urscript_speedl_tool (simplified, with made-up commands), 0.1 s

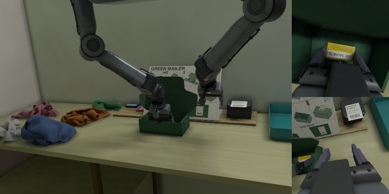R 279 365 1192, 27 75 61, 92 0 -40, 70. L 50 504 1285, 12 95 29, 91 0 -41, 84. Base. Camera 525, -2 26 97, 100 8 0

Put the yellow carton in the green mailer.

right: speedl(in_tool([0.000, 0.000, 0.000, 0.00, 0.00, 0.00]), a=5)
right: rq_move(64)
left: speedl(in_tool([0.000, 0.000, 0.000, 0.00, 0.00, 0.00]), a=5)
left: rq_move(0)
set_base([0.000, 0.000, 0.00])
